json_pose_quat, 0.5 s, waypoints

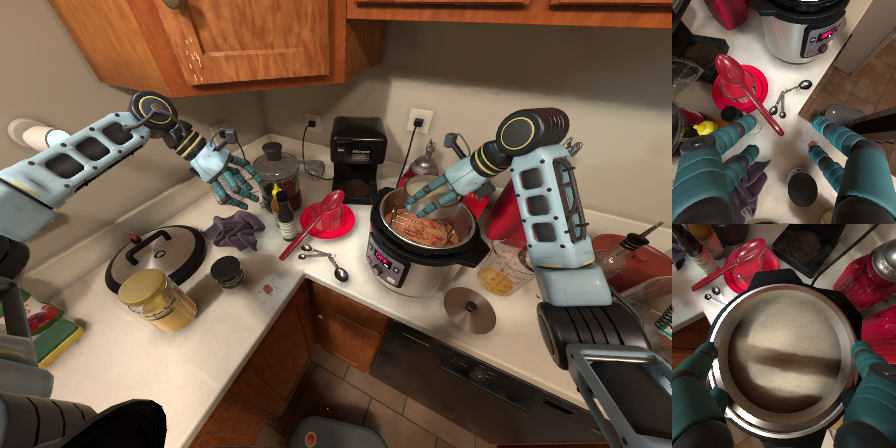R 600 -149 284, 34 32 -88, 69 -73 1, 112, tips 19 -73 126, 19 74 126, -19 67 129, -19 -65 130. L 534 298 292, 16 -55 -82, -96 -28 0, 57, tips 18 36 131, 19 -36 131, -19 -36 131, -19 36 131. Base. Head 10 45. Camera 136 15 623, 69 12 -71, 17 -98 0
{"right": {"position": [0.600, -0.149, 0.284], "rotation": [0.087, -0.901, -0.360, -0.225], "gripper": 0.112, "thumb": [0.019, -0.073, 0.126], "index": [0.019, 0.074, 0.126], "middle": [-0.019, 0.067, 0.129], "ring": [-0.019, -0.065, 0.130]}, "left": {"position": [0.534, 0.298, 0.292], "rotation": [0.180, 0.764, -0.571, 0.241], "gripper": 0.057, "thumb": [0.018, 0.036, 0.131], "index": [0.019, -0.036, 0.131], "middle": [-0.019, -0.036, 0.131], "ring": [-0.019, 0.036, 0.131]}, "base": [0.000, 0.000, 0.000], "head": [0.175, 0.785]}

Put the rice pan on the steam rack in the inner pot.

{"right": {"position": [0.599, -0.149, 0.278], "rotation": [0.089, -0.898, -0.368, -0.224], "thumb": [0.017, -0.053, 0.132], "index": [0.021, 0.036, 0.134], "middle": [-0.017, 0.025, 0.134], "ring": [-0.017, -0.016, 0.133]}, "left": {"position": [0.533, 0.298, 0.292], "thumb": [0.018, 0.037, 0.131], "ring": [-0.019, 0.037, 0.131]}, "head": [0.174, 0.785]}
